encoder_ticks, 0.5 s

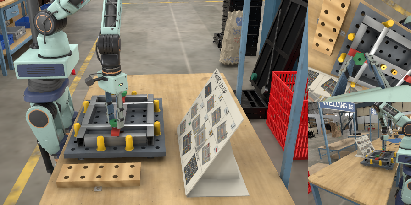R joints 15 51 -50 106 53 50 46, 325 -383 943, 0 0 -100, -67 75 0, 42. Torso joints 452. Base. Camera 465 -1492 1523, 0 91 -42, 100 -1 -2
2221,2634,1474,3251,2648,2614,2567,42,452,0,0,2048

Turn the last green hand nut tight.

2155,2720,1356,3248,2765,2703,3258,33,451,0,0,2048
